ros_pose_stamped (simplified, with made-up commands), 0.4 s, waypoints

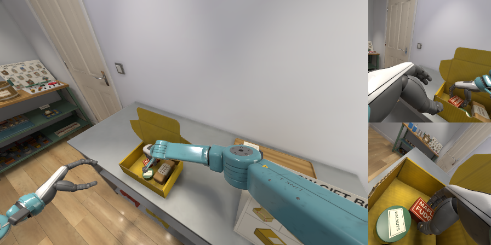R 520 152 29, 7 6 -100, 78 62 9, 45, tips 16 15 124, 21 75 125, 4 74 125. L 382 326 162, 42 -74 -52, -91 -34 -24, 62, tips 15 -9 125, 21 -86 125, 4 -85 125. Base. Camera 129 -4 602, 77 -4 -64, -5 -100 0
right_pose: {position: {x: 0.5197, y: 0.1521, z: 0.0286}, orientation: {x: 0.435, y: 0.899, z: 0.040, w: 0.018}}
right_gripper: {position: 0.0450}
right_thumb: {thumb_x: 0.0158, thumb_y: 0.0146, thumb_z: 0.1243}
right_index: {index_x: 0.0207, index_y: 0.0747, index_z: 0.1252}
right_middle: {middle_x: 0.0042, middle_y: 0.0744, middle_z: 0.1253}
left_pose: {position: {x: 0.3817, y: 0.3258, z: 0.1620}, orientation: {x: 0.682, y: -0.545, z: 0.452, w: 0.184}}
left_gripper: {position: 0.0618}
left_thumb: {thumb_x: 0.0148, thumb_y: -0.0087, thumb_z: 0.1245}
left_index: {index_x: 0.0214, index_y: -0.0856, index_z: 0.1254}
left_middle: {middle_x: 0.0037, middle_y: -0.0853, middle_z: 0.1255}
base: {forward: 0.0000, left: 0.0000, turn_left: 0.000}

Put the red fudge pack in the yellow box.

right_pose: {position: {x: 0.5197, y: 0.1521, z: 0.0226}, orientation: {x: 0.436, y: 0.899, z: 0.041, w: 0.019}}
right_gripper: {position: 0.0476}
right_thumb: {thumb_x: 0.0148, thumb_y: 0.0130, thumb_z: 0.1242}
right_index: {index_x: 0.0207, index_y: 0.0765, index_z: 0.1253}
right_middle: {middle_x: 0.0042, middle_y: 0.0763, middle_z: 0.1256}
left_pose: {position: {x: 0.3816, y: 0.3258, z: 0.1624}, orientation: {x: 0.682, y: -0.545, z: 0.453, w: 0.184}}
left_gripper: {position: 0.0616}
left_thumb: {thumb_x: 0.0149, thumb_y: -0.0091, thumb_z: 0.1242}
left_index: {index_x: 0.0215, index_y: -0.0853, index_z: 0.1254}
left_middle: {middle_x: 0.0038, middle_y: -0.0854, middle_z: 0.1252}
base: {forward: 0.0000, left: 0.0003, turn_left: 0.000}
